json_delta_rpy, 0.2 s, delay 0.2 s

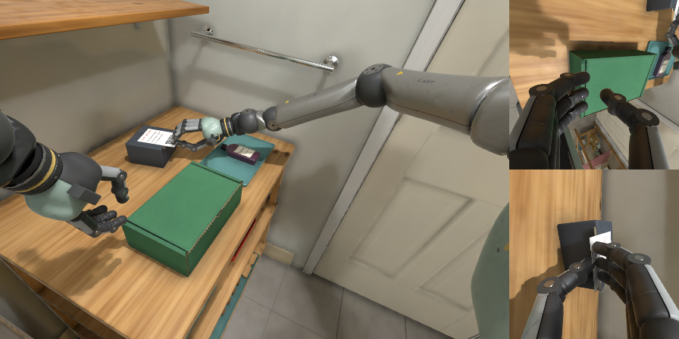R 789 -323 77, 78 53 -34, 33 12 94, 0, tips 0 -8 144, 23 7 147, 0 9 147, -23 11 147. L 640 7 172, 2 -48 -88, 4 -87 48, 14, tips 0 17 145, 23 -15 147, 0 -15 147, -23 -15 147. Base. Camera 327 171 522, 28 -72 -63, -88 -45 13

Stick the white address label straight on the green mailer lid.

{"right": {"position": {"x": -8.1, "y": -2.8, "z": 22.2}}}
